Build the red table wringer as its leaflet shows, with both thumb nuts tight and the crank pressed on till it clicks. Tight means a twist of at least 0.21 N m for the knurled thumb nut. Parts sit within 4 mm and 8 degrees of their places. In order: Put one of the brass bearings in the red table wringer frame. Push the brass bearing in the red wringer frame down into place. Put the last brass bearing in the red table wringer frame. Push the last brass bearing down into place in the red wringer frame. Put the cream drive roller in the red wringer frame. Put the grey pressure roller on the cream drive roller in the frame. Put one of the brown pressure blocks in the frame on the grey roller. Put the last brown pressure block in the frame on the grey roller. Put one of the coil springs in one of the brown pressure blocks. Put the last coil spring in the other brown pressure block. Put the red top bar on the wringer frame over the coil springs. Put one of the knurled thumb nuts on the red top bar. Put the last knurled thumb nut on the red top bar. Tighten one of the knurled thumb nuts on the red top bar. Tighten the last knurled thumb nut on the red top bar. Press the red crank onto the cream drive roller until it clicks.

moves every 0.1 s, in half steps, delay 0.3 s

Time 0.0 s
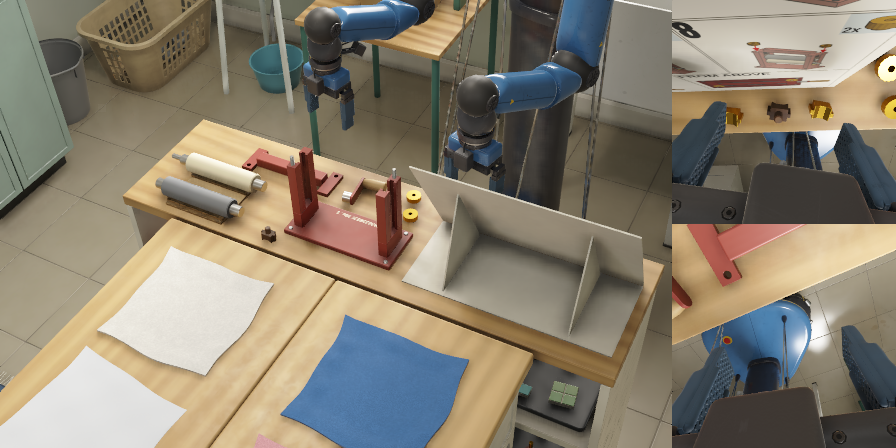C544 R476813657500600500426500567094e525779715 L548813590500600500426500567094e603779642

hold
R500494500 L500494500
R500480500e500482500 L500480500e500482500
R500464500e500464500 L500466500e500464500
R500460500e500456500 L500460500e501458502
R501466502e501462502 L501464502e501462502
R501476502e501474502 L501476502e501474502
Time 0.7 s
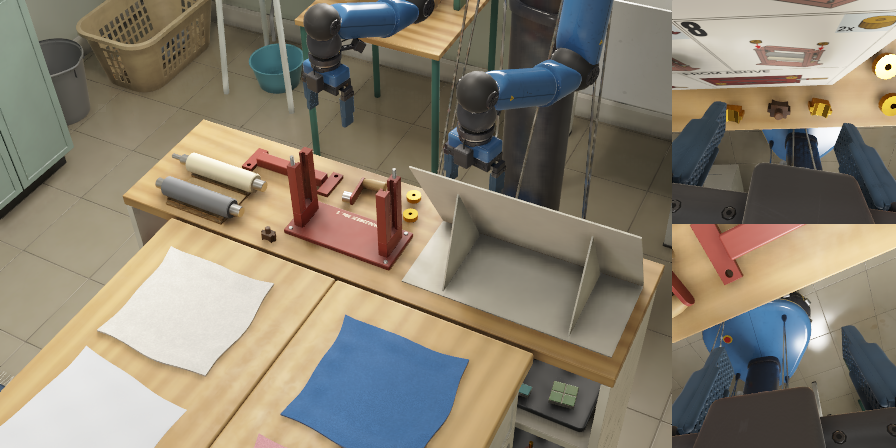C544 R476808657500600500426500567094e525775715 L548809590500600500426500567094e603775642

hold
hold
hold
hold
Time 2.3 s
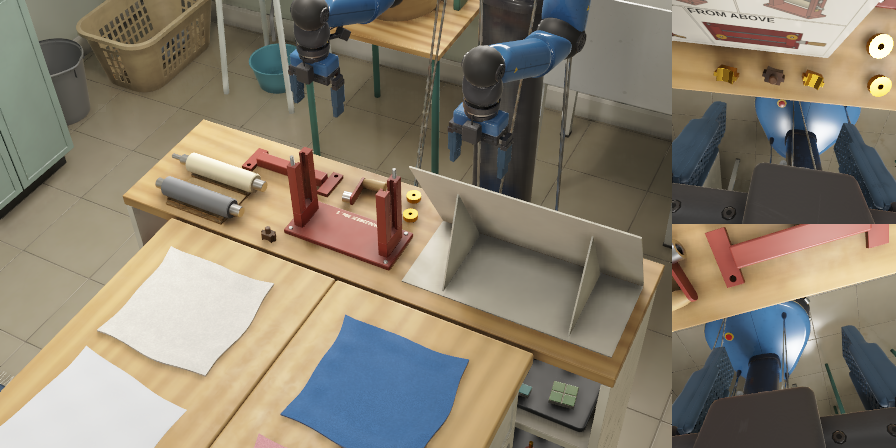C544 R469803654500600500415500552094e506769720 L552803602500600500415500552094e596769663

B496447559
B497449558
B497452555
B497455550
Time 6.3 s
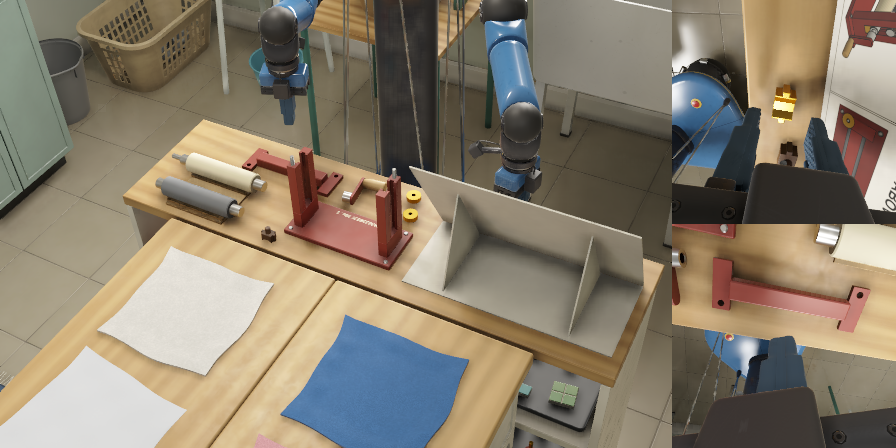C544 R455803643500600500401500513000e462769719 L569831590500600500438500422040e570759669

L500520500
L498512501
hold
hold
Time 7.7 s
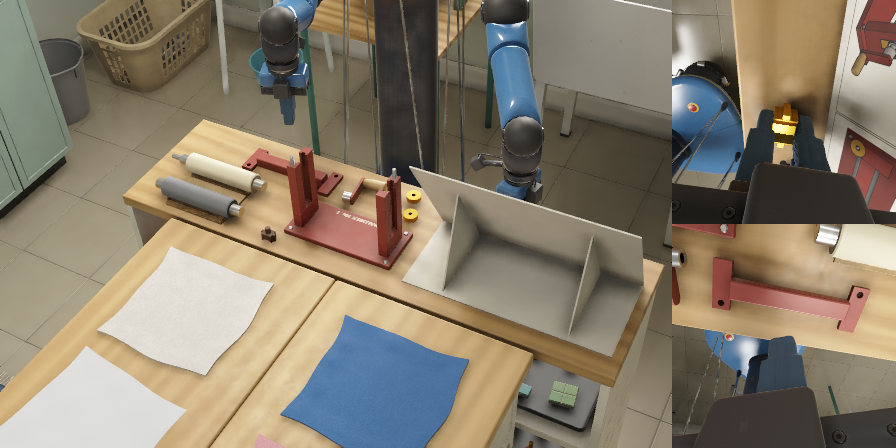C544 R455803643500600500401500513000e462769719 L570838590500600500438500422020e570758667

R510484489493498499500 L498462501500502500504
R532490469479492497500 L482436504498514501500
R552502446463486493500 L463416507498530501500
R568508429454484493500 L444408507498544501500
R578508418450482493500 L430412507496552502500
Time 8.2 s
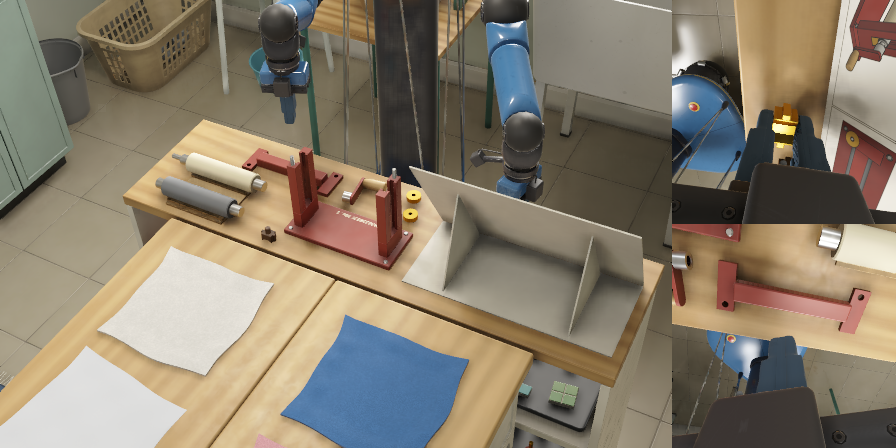C544 R457801641501600496401501512000e463769720 L569832590500600500436500423020e569759670

R579504411446480493500 L421418503497556499500
R577502407446480495500 L416422496497558499500
R573500403447482497500 L412424492500558500500
R567500399445482497500 L410424488500558500500
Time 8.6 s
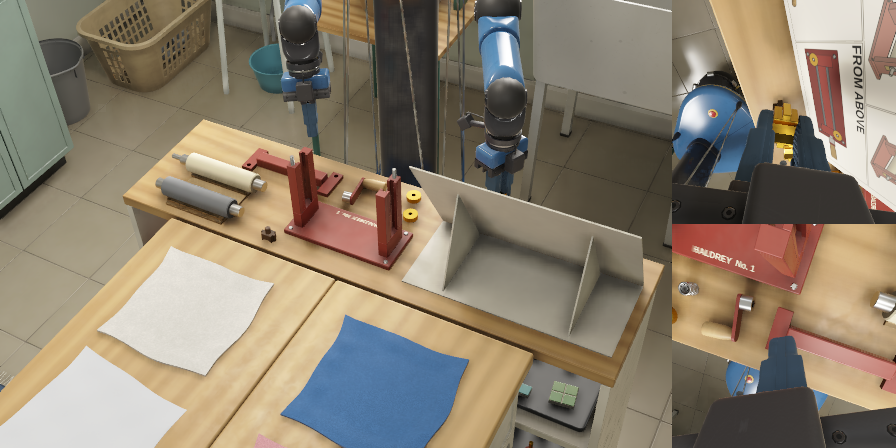C544 R472803624508592463400507497000e463769724 L556812591499600497414497449019e565760672

R556504400444484498500 L411428485499556498500
R545506405447486497500 L409434482501556497500
R535504421459490498500 L405444477503556496500
R526502439475494499500 L404456471504554498500
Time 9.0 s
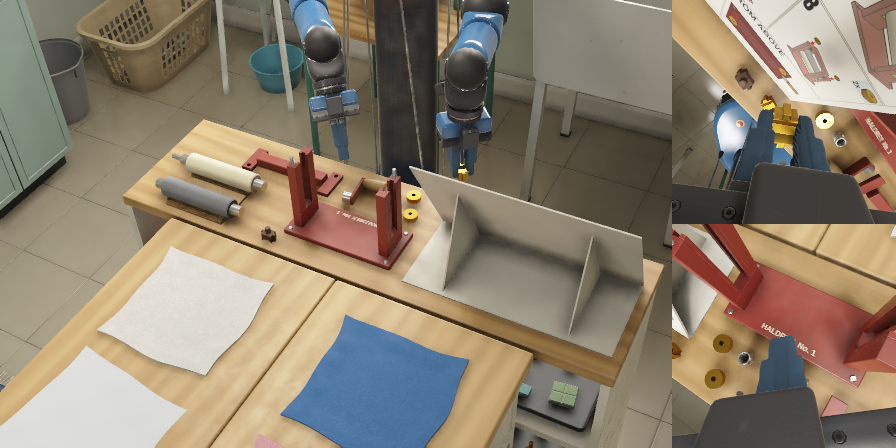C544 R488804603517571431402505481000e464769721 L537796589498600496400498491019e557756665

R521502461488498499500 L407476469504550498500
R516500479496500500500 L416498469502544499500
R509498491 L446520480500528500500
L476534492500512500500
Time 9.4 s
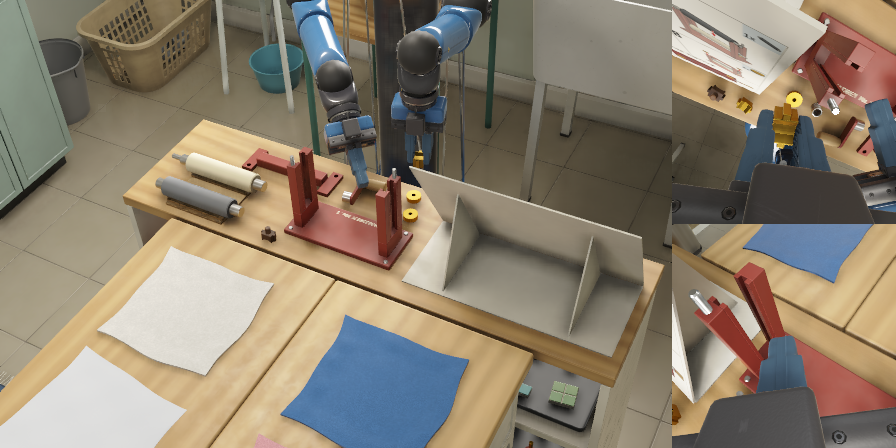C544 R495805586522551417403500474000e466768713 L513785583500600500407500537019e545744654

L495534498
L502524499
L502512499
hold
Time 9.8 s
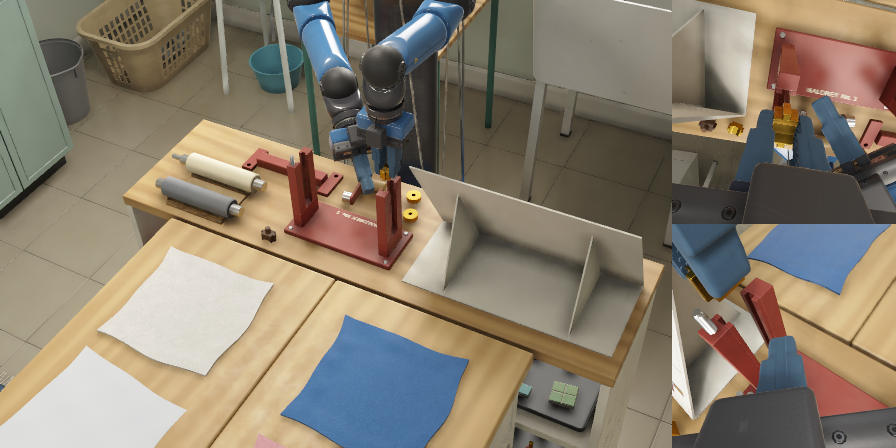C544 R496805584522550416403500474000e466768712 L505790580501600501413500550019e540739651

hold
hold
R504498498 L501502502
R507498497500498500500 L504506503498502501500
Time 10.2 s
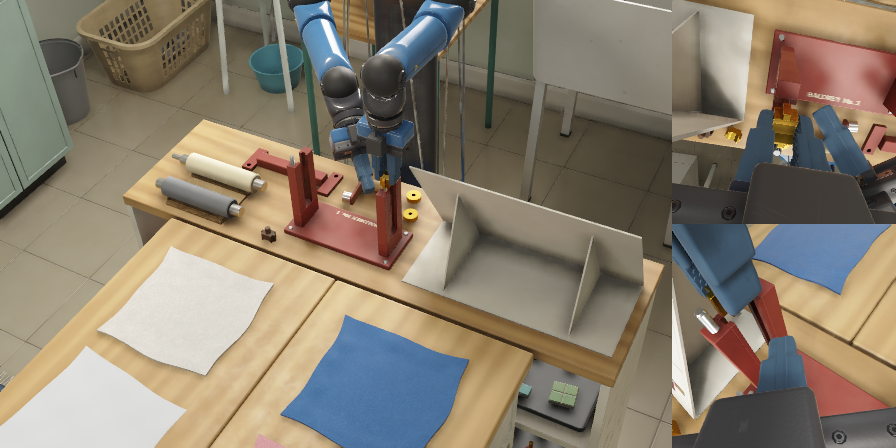C544 R497805585522550416403500474000e466768712 L506792580500600500413500549019e540740651

R509498496 L503508501
R508498494 L502510499
R510496493 L500508500
R510496493 L500508500
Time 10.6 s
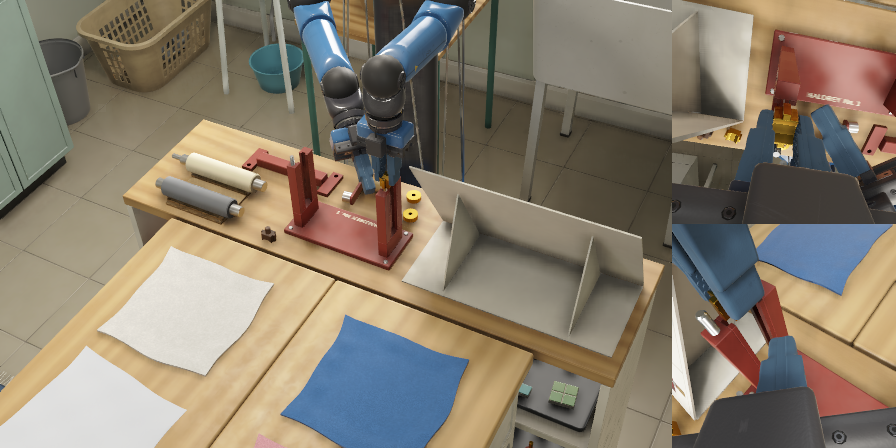C544 R497804584523550417404500473000e467768711 L506794580500600500413500550019e541740652

R509498496 L500508500
R509500496 L500504500
R511500495
R511498495 L501500502
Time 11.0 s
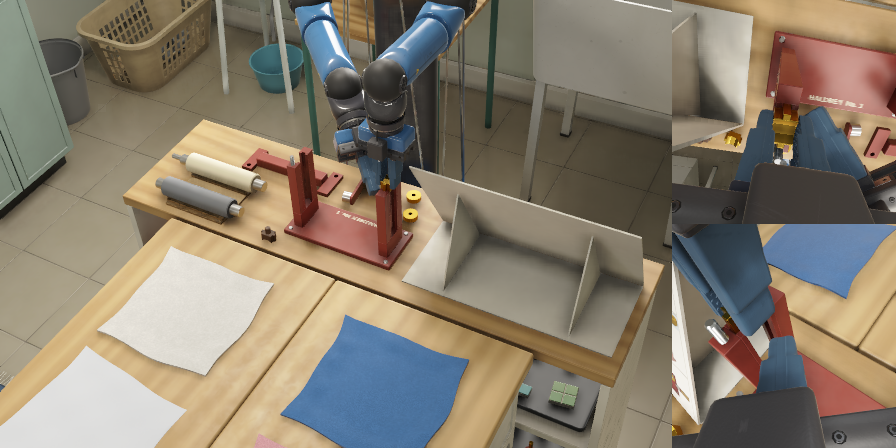C544 R499804582523550417404500473000e467768709 L506796580500600500413500550019e541740652

R509498496
R507498497
hold
hold
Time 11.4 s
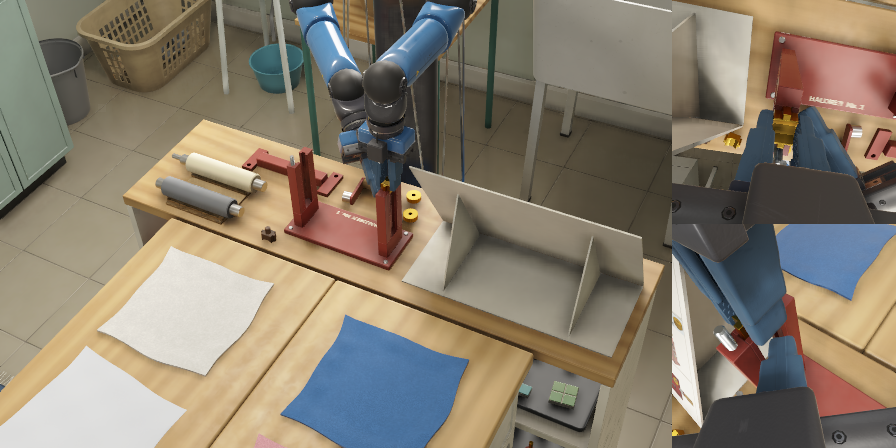C544 R502804581523550417404500473000e468767707 L506796580500600500413500550019e541741652

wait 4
L501498502
hold
L500498500
hold
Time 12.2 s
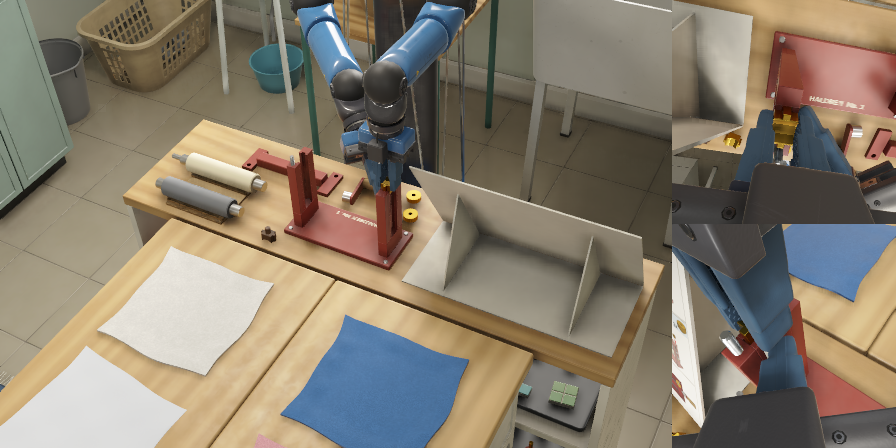C544 R502804581523550417404500473000e468767707 L506796580500600500413500550019e541741652

L500498500500500500514
L501498502500500500512
hold
L500500500
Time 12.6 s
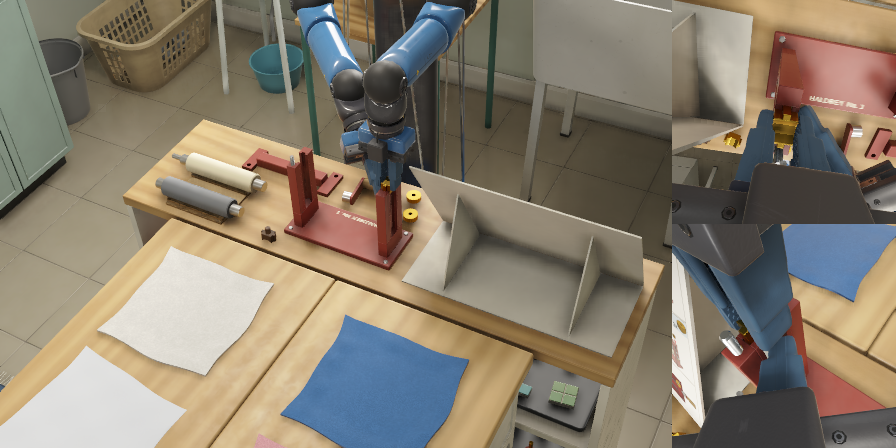C544 R502804581523550417404500473000e468767707 L506796580500600500413500550019e541741652

hold
hold
hold
hold
R501514502502500499500 L501484502500500500509
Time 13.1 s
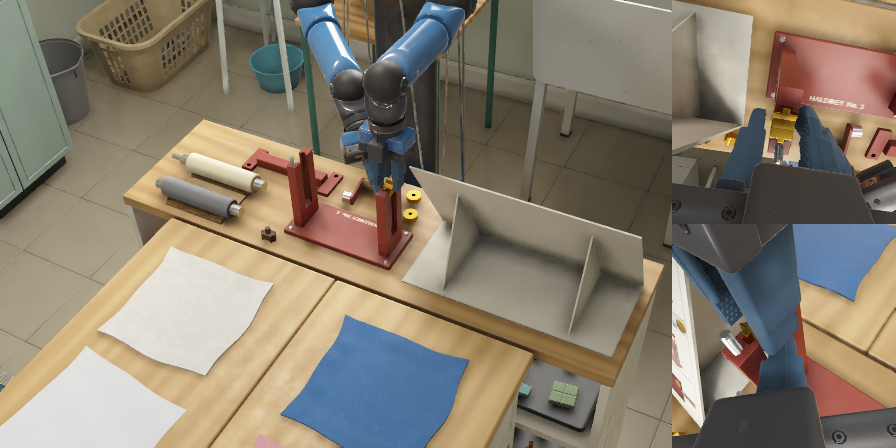C544 R502804581523550417404500473000e468767707 L506796580500600500413500550031e541741652

R501530502505500502500 L502466504500496500500
R500546500508500503500 L513450514497484504500
R501556502512500503500 L527446529496470506500
R501560502513500505500 L547466542497456508500
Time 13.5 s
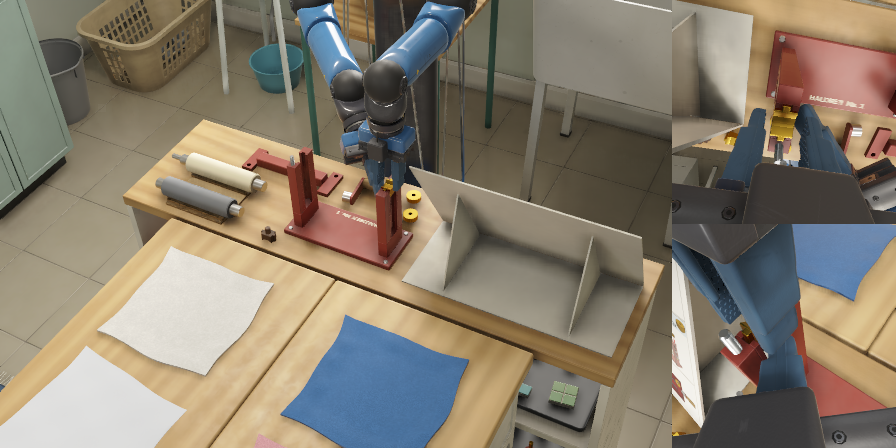C544 R502806581523551417404500473000e468767706 L506794580500600499413500550031e541741652

R502560504513500505500 L561492548499446507500
R500554504512500503500 L570524548502440504500
R499544503510500502500 L570548544503440501500
R495532503 L566564539504440500500
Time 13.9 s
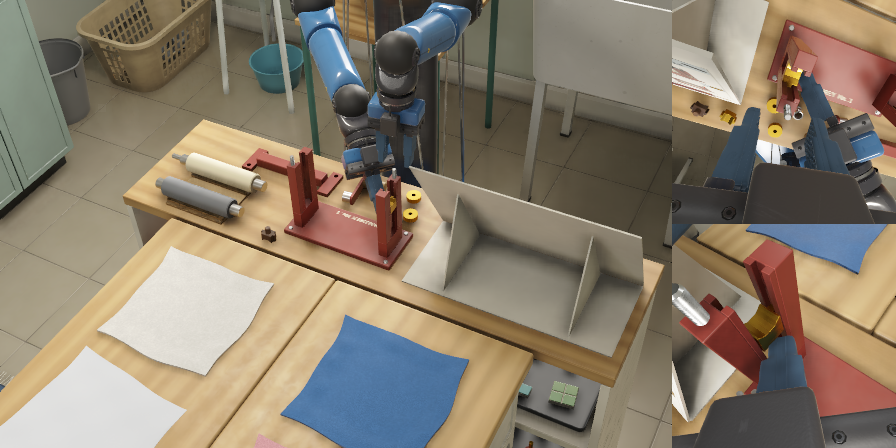C544 R502821581521560423404500473000e470766701 L516785588495600496402496520040e548751661

R489518505 L559574536506440499500
R486514509 L552582535505440497500
R486510513 L547586533505440497500
R483498533 L543586528505442497500
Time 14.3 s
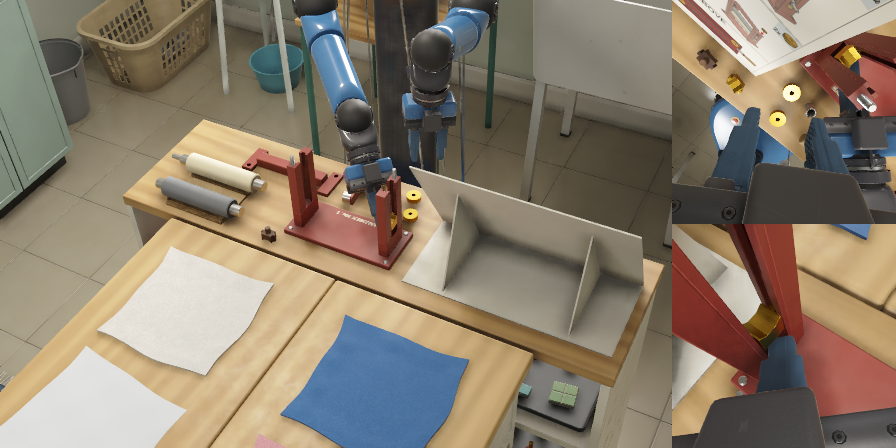C544 R502828582521564426404500473000e470765699 L528796596496600496402495479040e557759672

R475488559 L541586525503446496500
R464478582497498499500 L528576517501460497500
R452468594 L517564512500476500500
R441464598496498497500 L505544506500490500500
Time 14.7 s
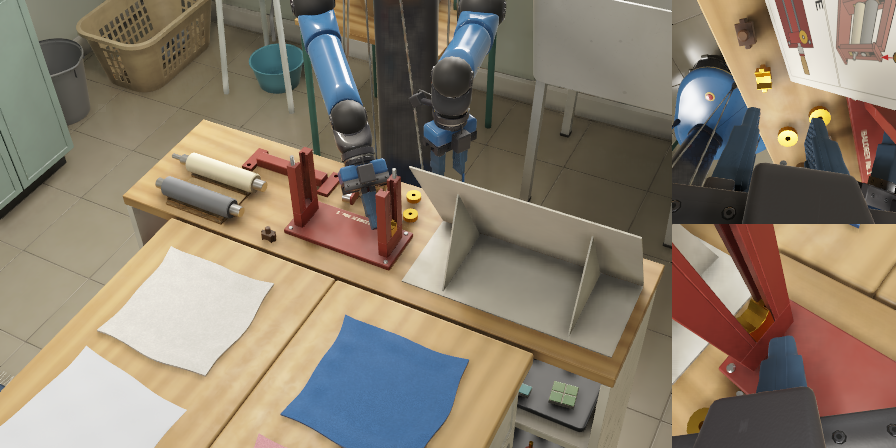C544 R498829587521564426404500473000e467767708 L539815602499600500421499438040e561763680

R434462594495498498500 L499526503
R425462583495500498500 L499510498
R413460569495502498500
R403458547493502499500
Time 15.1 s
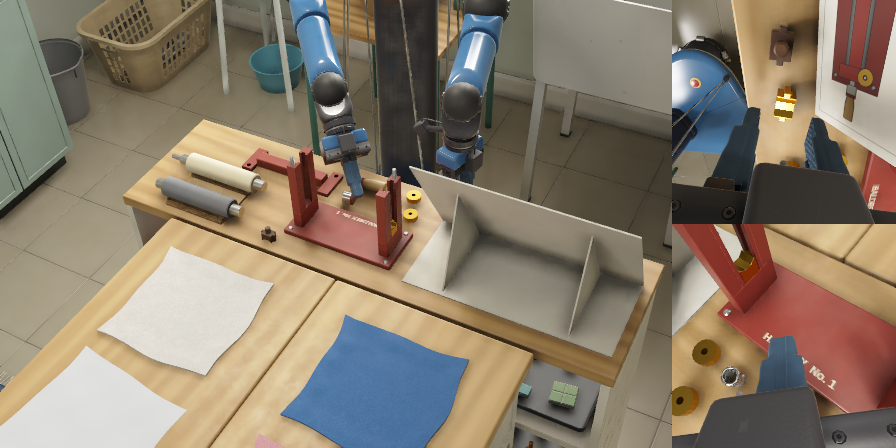C544 R487822608523562425404501472000e462769733 L542828605500600500432500426040e562764682

R397456521491504500500
R404456484488504499500
R418462455486502498500
R451472444488500499500
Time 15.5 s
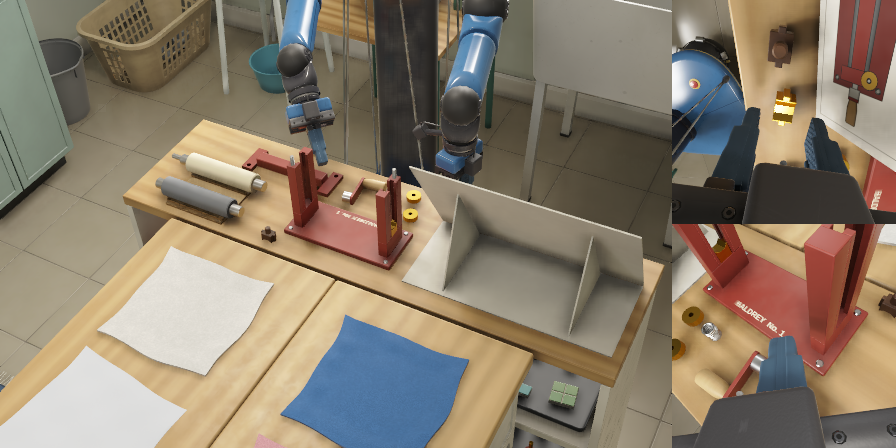C544 R467813621523558422404501472000e467767745 L542829605500600500432500427040e562764682

R484484448493500499500
R505492464
R511496481
R510498493
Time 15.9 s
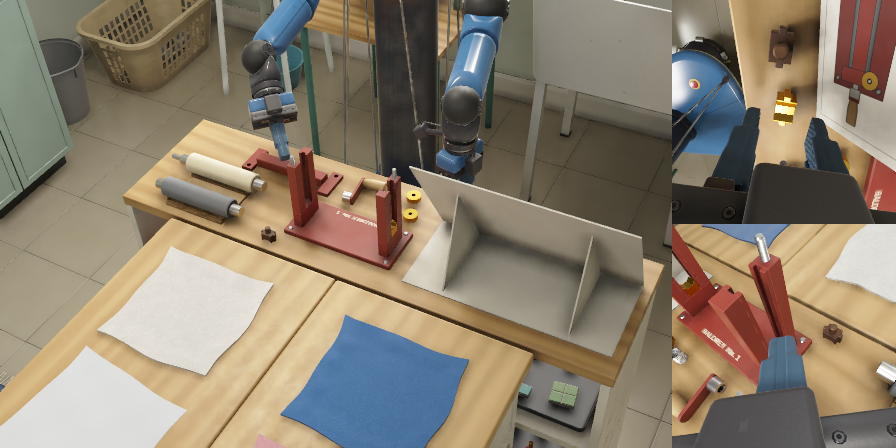C544 R453805611523550417404500473000e466769735 L542829604500600500432500427040e562764682

hold
hold
hold
hold
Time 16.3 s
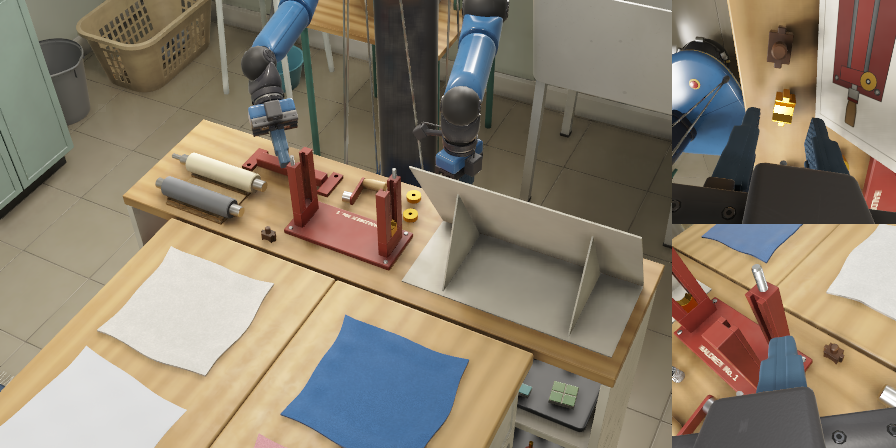C544 R455805608523550416404500473000e465769733 L542829605500600500432500427040e562764682

hold
L500510500
L498520501
L498526501
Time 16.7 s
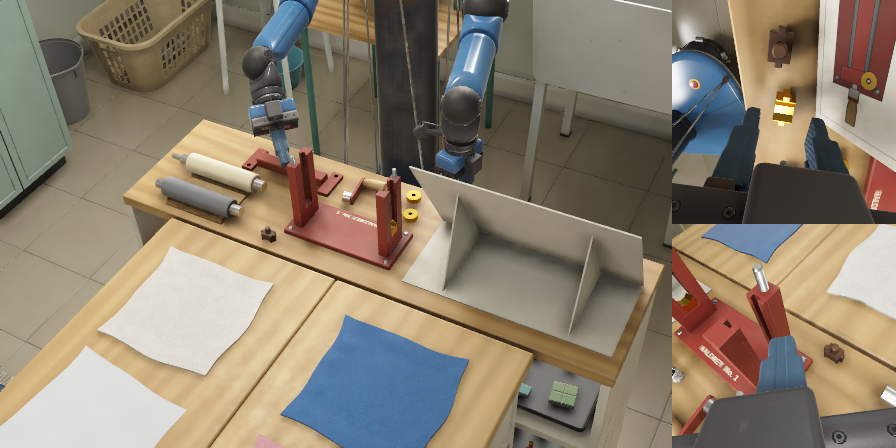C544 R455805608523550416404500473000e465769733 L542829604500600500432500427040e562764682

L500528500
L500528500
L500524500
hold
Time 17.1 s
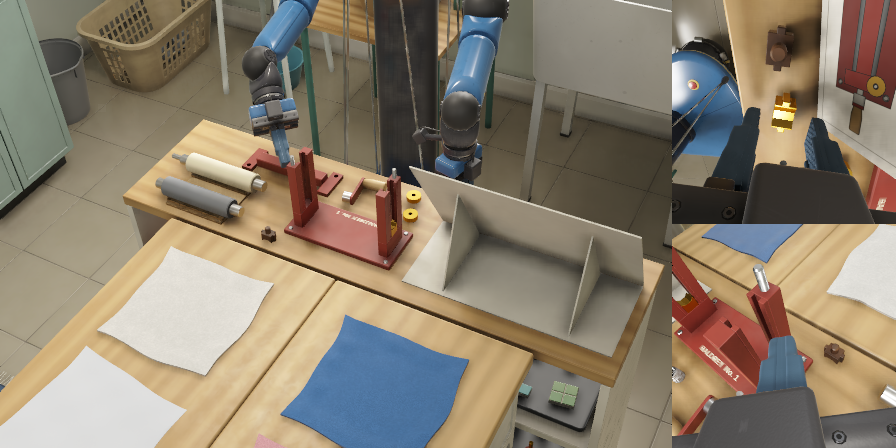C544 R455805608523550416404500473000e465769733 L542834604500600500432500427040e562764681

L500502500
hold
hold
L500498500500500500474
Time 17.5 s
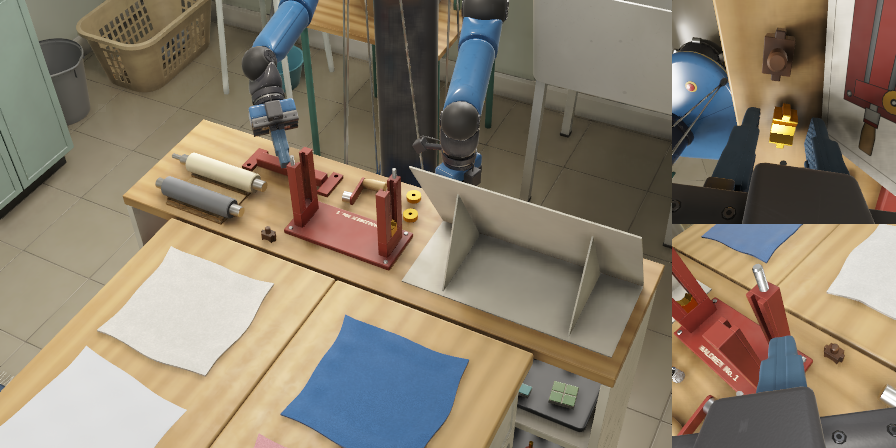C544 R455805608523550416404500473000e465769733 L542838604500600500432500427040e562763680

hold
hold
hold
hold
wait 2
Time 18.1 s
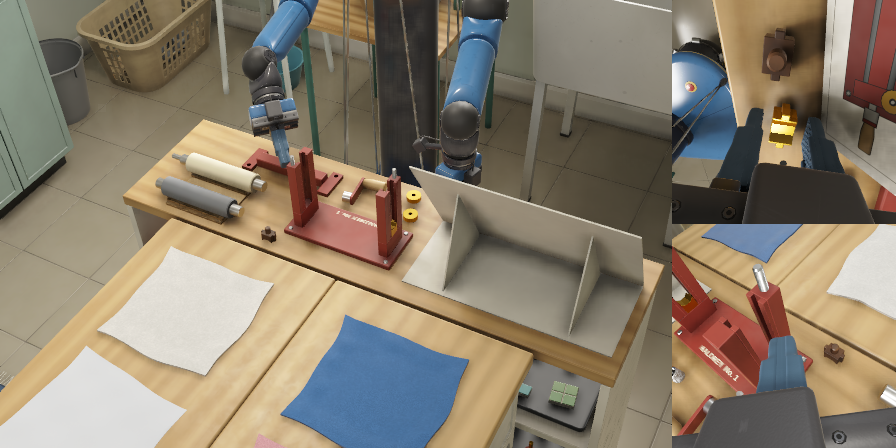C544 R455805608523550416404500473000e465769733 L542838604500600500432500427021e562763680

L501500502500500500493
L501500502500500500504
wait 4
L500486500
L496468500500502500500
L479446501500512500500
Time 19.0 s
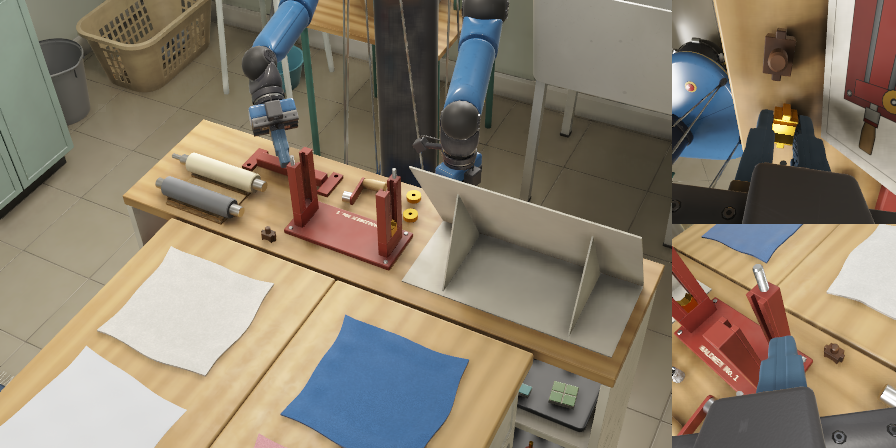C544 R455805608523550416404500473000e465769733 L542838604500600500432500427019e562763680

L459428507502524499500
R498498501 L435424509501534497500
L417430507502542499500
L410436501504546498500
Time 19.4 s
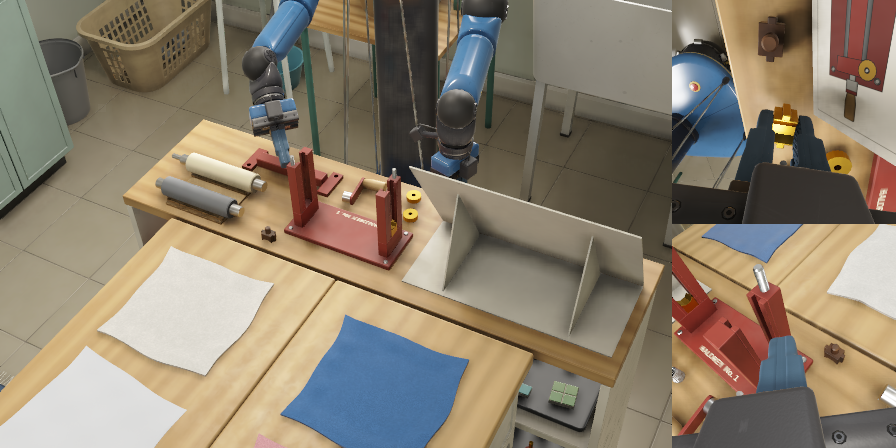C544 R455805608523550416404500473000e465769733 L537826605500600500425500433019e560764681

R500500500 L408438498504548498500
L405440497503548501500
L405440497501548502500
L405442497501546502500
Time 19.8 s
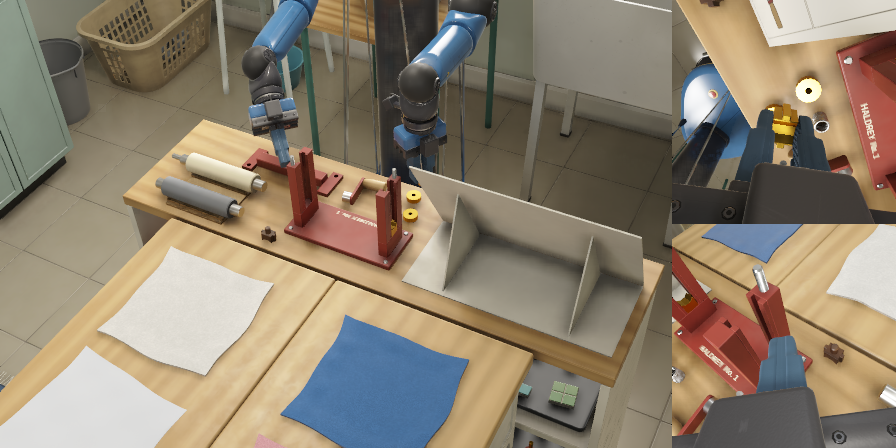C544 R455805608523550416404500473000e465769733 L518812606502600501407502463019e552760676

L405444497500546500500
L403444498500548500500
L403446498501548502500
L402450499501546502500
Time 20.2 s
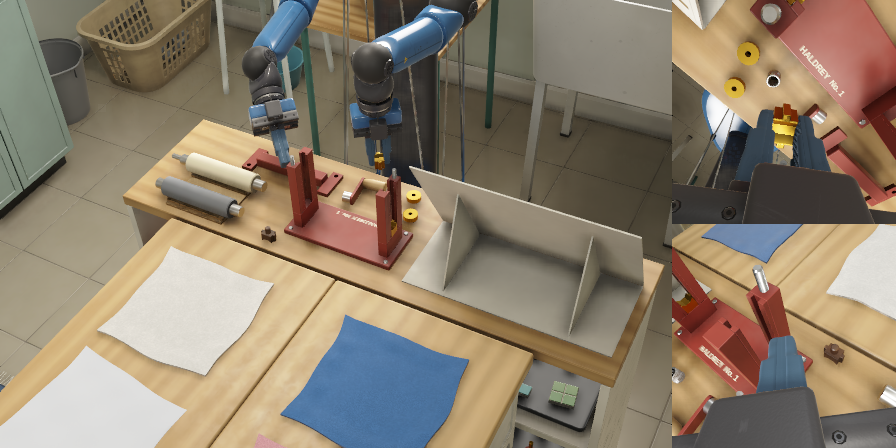C544 R455805608523550416404500473000e465769733 L497799605502600501400502498019e540753669

L399456498499544503500
L408470498497540504500
L422484500498532505500
L451506499499520503500
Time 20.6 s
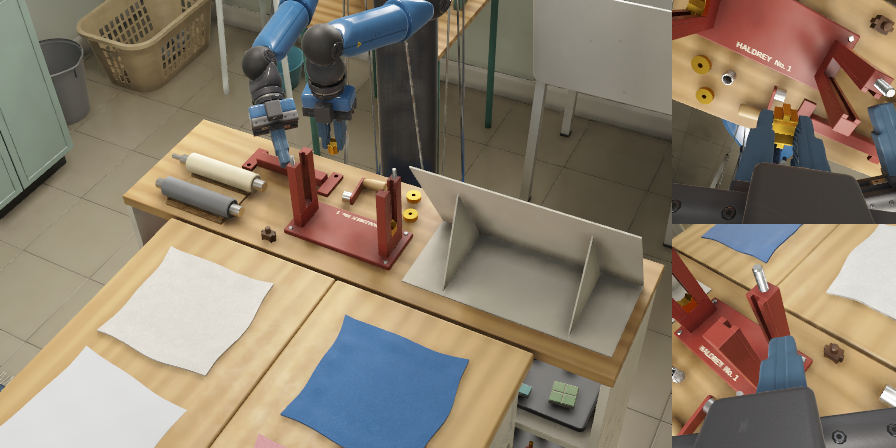C544 R455805608523550416404500473000e465769733 L475788604502600501406501534019e526742663

L478522500499510503500
L494526501
L500522500
hold
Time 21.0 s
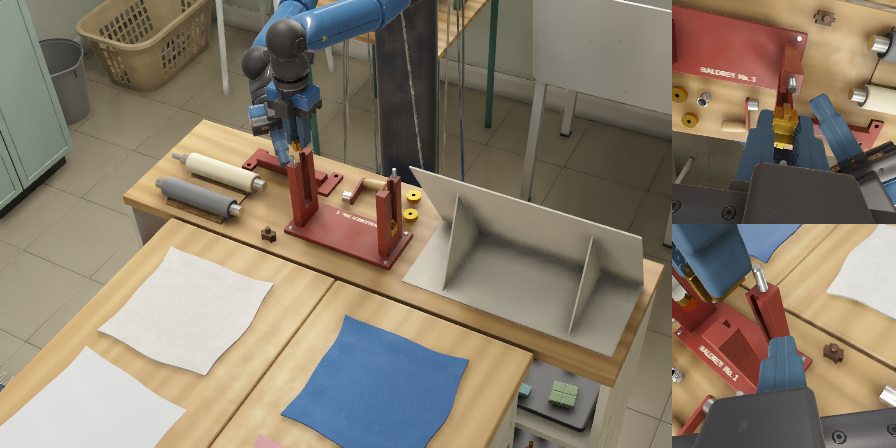C544 R454805608523550416404500473000e465769733 L462790604500600500413500550019e519734661

hold
L501500502
hold
hold
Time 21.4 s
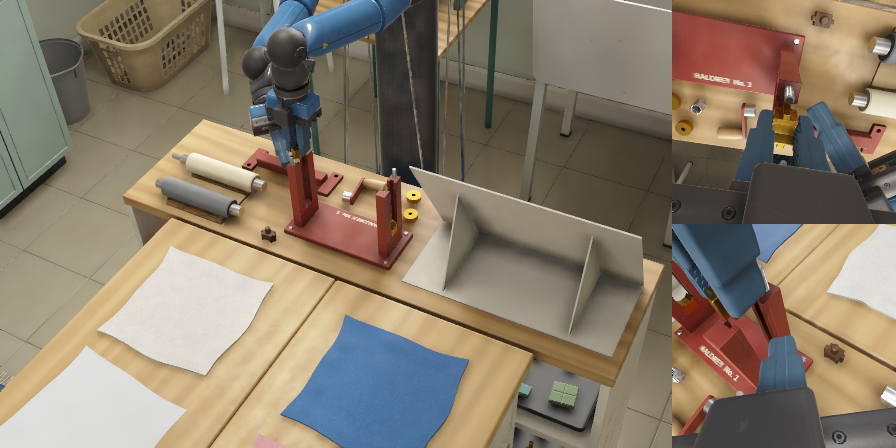C544 R455805608523550416404500473000e465769733 L462792604499600500413499550019e519734661

R504496498 L500504500
R507494497 L500508500
R509496496499500498500 L500508500500498500500
R509496496 L500508500
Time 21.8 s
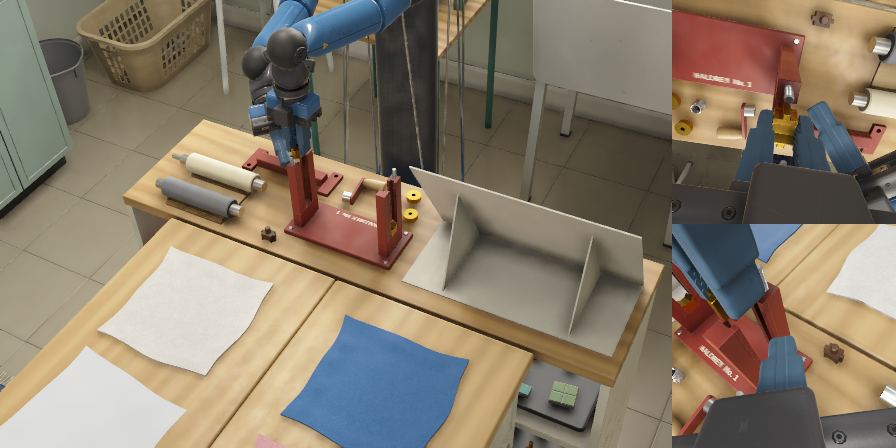C544 R455804608523550416404500473000e465769733 L463793604499600500413499550019e519735661

R509496496 L501510502
R511496495 L501510502
R511498495 L500508500
R509500496 L500504500
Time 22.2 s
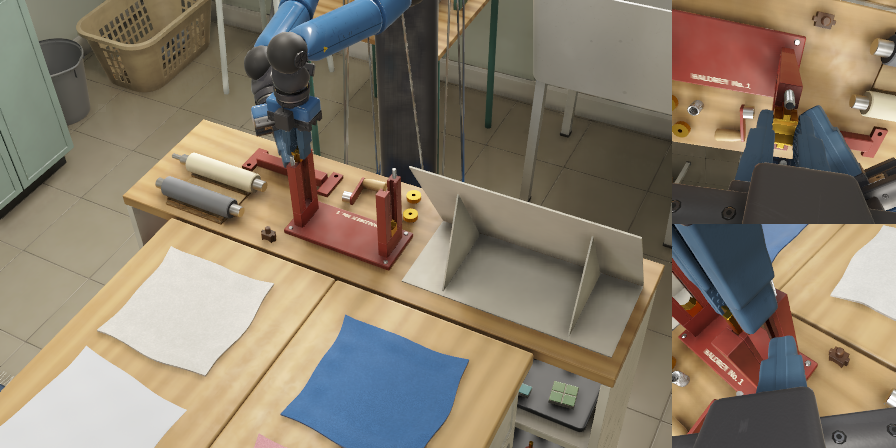C544 R457804607523550416404501473000e465769733 L463795604499600500413499549019e519735661

R507500497
R505498497
hold
hold
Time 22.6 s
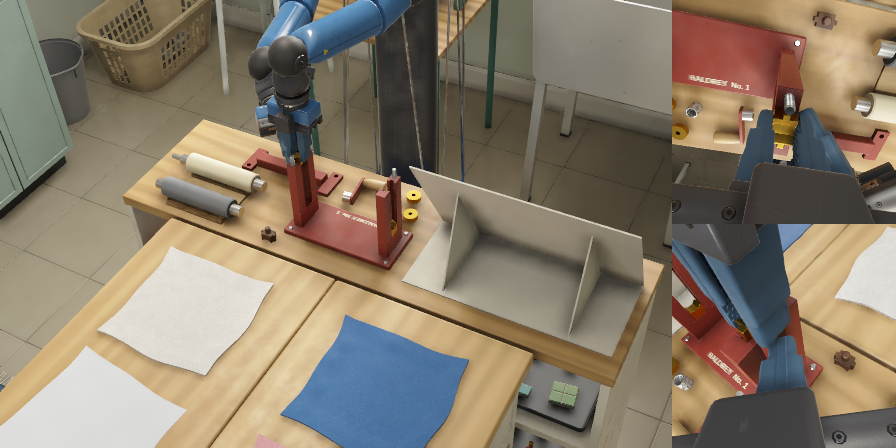C544 R459804606523549416404500473000e464769733 L462796604499600500413499549019e519735661

L501500502499500498514
L500500500499500498512
hold
hold
R500500500
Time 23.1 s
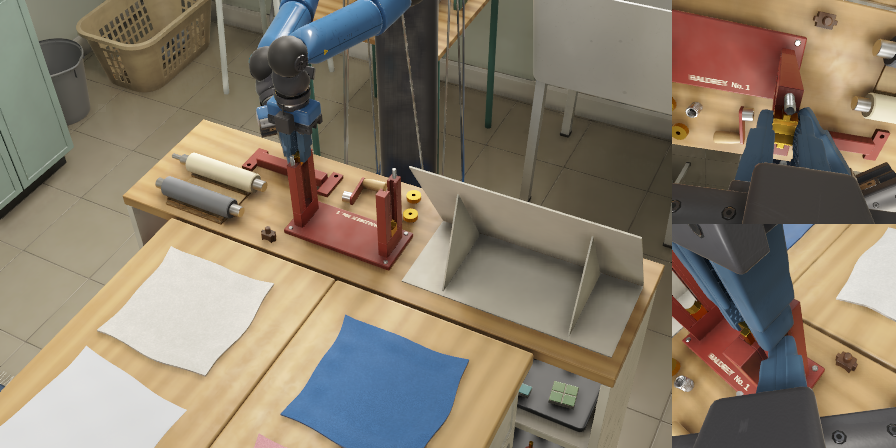C544 R459803606523549416404500473000e464769732 L463796604500600500413500549019e519734661

hold
hold
hold
R500514500503500501540 L503486501
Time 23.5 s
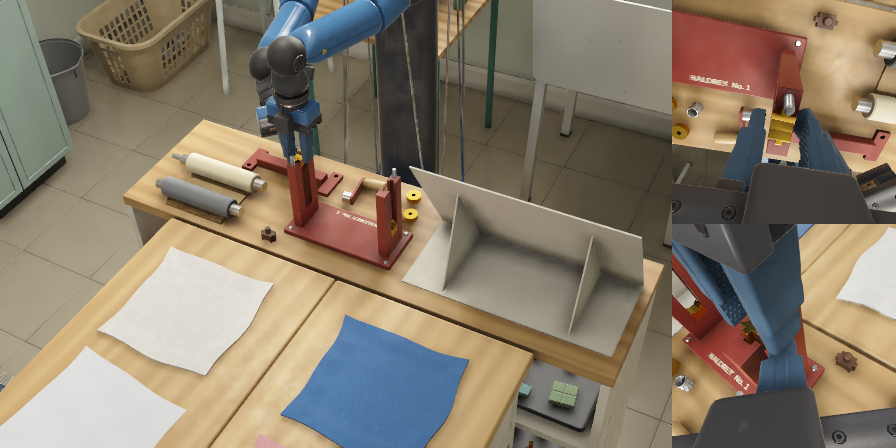C544 R459804606523550416404500473000e464769732 L462796604500600500413500549031e519734661

R500532500508500503540 L508472503501498502500
R501548502511500504540 L530470508503490501500
R503560501512500503540 L559478512504480498500
R510580506518498505540 L588492511504468498500
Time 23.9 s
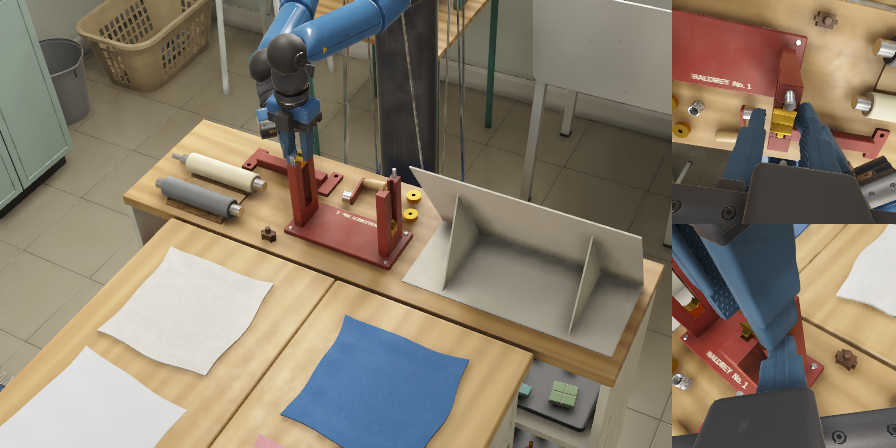C544 R458808605522553418403500474013e464769731 L464792605499600500412499547031e520735662

R520590510520496506532 L607508506504460500500
R531590514523494507500 L618522496504456500500
R536586514521494507500 L623532487504454498500
R533578517 L620540482501454497500
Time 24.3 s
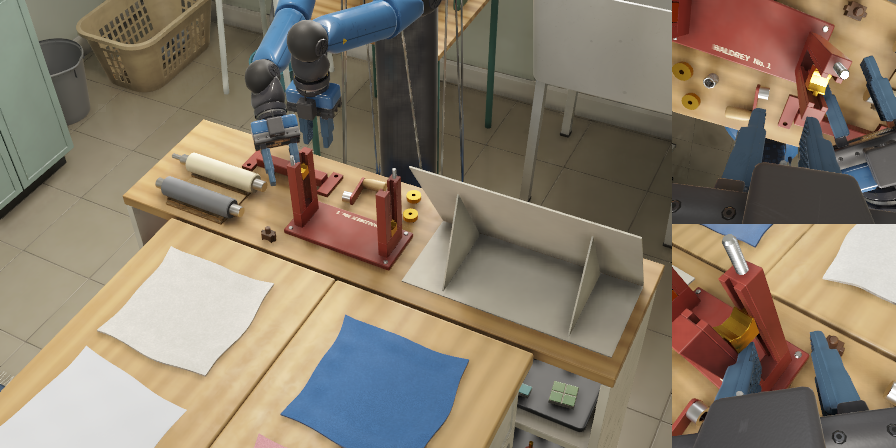C544 R453817605519557420403500477054e463769728 L481791608500600502403500524031e531747666

R529570519515492504500 L616542482499454498500
R526562525 L611544482500454500500
R523554533 L609546483500454500500
R515540550512490507500 L610546484499454498500
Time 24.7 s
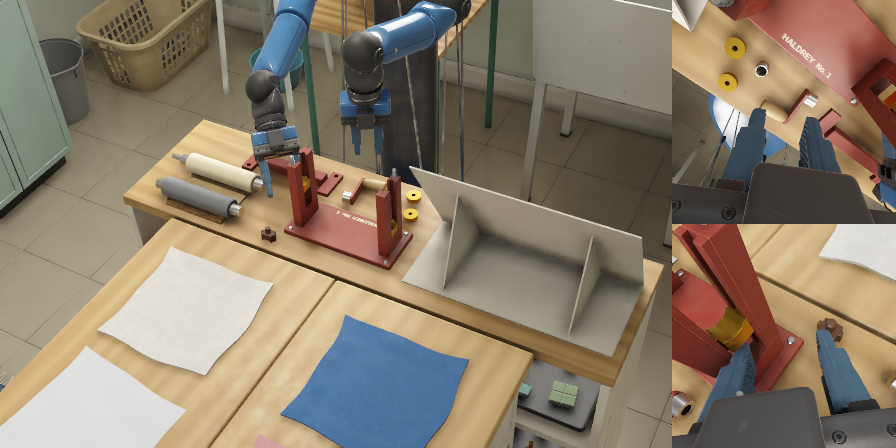C544 R453823605519560422403501476055e463769725 L506800605500600502401501488031e545756671

R504524567517486512500 L608544488499456498500
R483498579525476524500 L605544492497456499500
R453462572528468535500 L602542495497456499500
R430458558535462541500 L598546491497456499500
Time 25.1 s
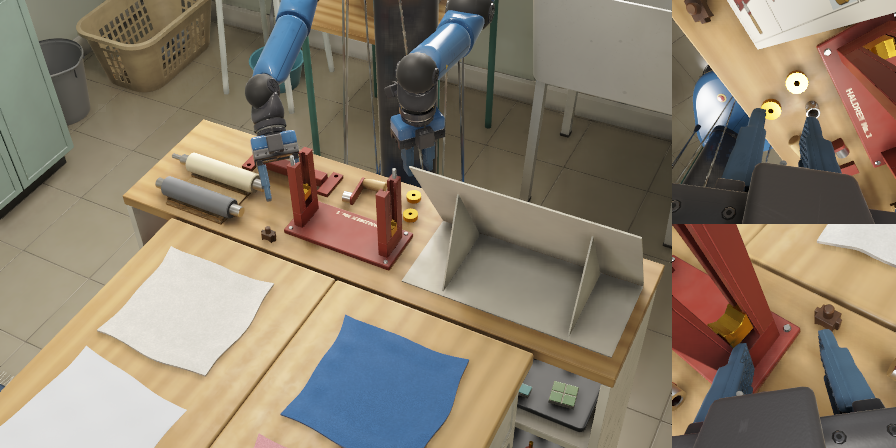C544 R452827610519565426403499474063e464770729 L527810601500600502409501458031e556761675

R419470548542458540500 L587552482497458499500
R414482544545458538500 L566552479497466499500
R415492545548458535500 L544548481499478498500
R417498549550458529500 L522536491499490498500
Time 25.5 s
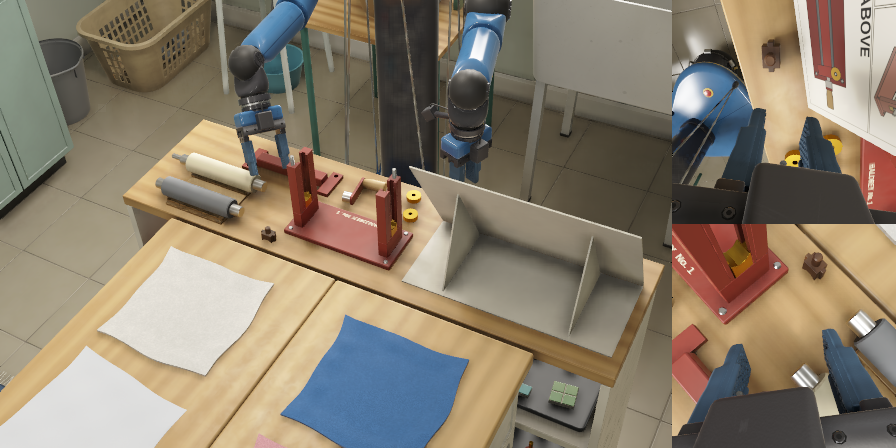C544 R439819626515585449416483448064e464770727 L549820600499600501428500430031e564762677

R422502549549460523500 L507520501
R437512544542466518500 L501508506
R453522532530476512500 L499502503
R473526518517486507500
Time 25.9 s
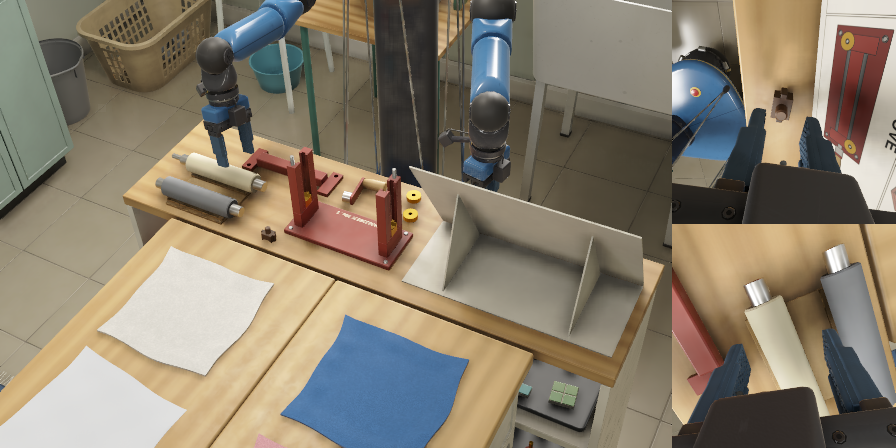C544 R419819636504599489443493418064e456768714 L555828597500600500436500423031e565762676

R491524504
R499514498
hold
hold
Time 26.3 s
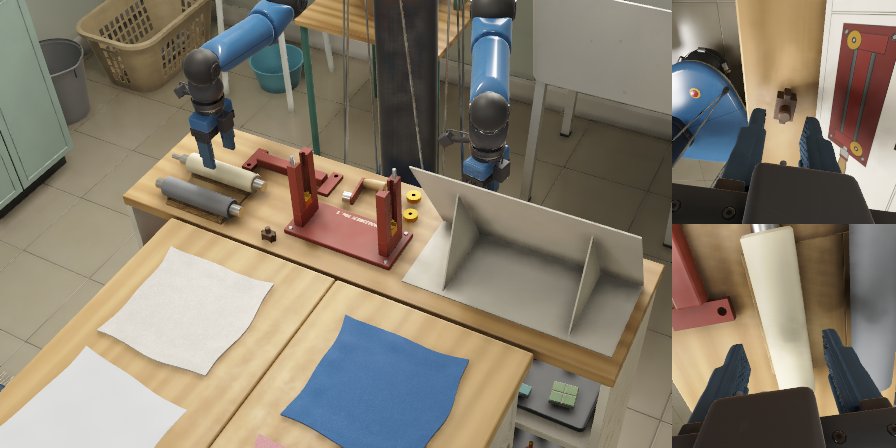C544 R414824640501600500451500413064e453767709 L555828597500600500436500423031e565762676

hold
R499508503
R498518501
R500526500
